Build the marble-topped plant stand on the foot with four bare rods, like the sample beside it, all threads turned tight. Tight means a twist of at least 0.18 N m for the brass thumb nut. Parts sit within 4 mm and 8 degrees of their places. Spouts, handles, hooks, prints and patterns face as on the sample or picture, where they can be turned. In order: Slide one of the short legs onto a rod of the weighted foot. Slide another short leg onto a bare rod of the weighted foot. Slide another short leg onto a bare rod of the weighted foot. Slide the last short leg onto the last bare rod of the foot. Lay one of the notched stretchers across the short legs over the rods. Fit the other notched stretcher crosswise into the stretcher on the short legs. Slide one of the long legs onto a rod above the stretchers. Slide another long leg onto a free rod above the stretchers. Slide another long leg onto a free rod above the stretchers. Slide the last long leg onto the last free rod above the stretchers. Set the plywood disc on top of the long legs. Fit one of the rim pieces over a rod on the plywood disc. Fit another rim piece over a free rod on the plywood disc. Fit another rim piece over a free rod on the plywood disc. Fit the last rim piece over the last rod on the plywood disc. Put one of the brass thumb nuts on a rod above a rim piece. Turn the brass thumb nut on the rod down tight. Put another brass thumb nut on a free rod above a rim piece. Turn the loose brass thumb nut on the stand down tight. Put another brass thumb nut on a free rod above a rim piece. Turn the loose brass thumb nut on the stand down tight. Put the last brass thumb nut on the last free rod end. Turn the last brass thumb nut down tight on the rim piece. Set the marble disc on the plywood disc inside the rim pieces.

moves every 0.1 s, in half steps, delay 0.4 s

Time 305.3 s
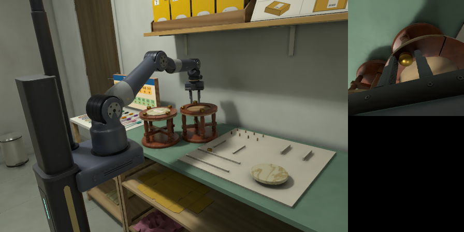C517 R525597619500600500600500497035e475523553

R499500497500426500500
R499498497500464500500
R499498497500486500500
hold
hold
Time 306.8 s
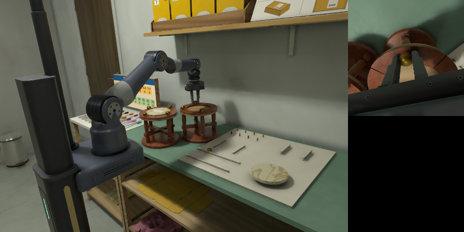C517 R525597619500600499600500503025e475523553

R501498498500610500500
R501498498500610500500
R501498498501610498500
R501498498501610498500
R499498497500608500500
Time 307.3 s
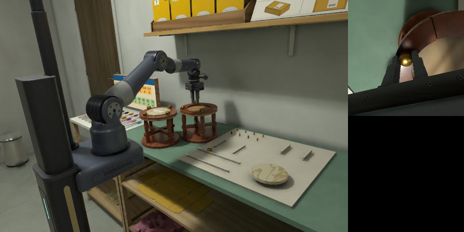C517 R525597619500600499555500416025e475523553

R499498497500604500500
R499498497500584500500
R499498497500560500500
R499498497500550500500
R499498497500548500500
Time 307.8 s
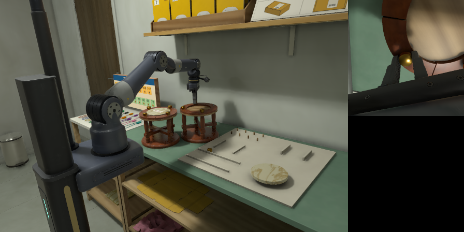C517 R525597620500600499458499409025e475523553

R499498497500548500500
R499498497500546500500
R499498497500536500500
R499498497500494500500
hold
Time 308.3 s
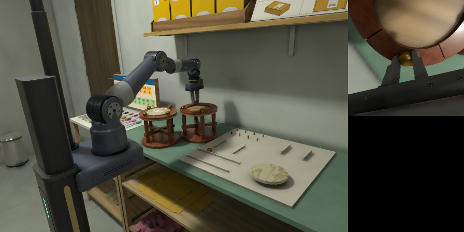C517 R525597620500600499417499444025e475523553

hold
hold
hold
R499498497500506500500
R499498497500512500500
